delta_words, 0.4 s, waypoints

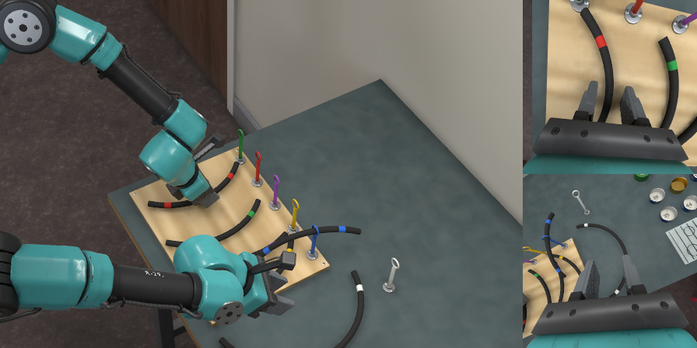R 72 1317 810, 68 71 16, 23 0 -97, 38. L -76 1491 1175, 40 89 24, 50 1 -86, 38. Camera 2328, 2 77 64, 100 -3 0

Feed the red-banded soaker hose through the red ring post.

R right 0 L close 38
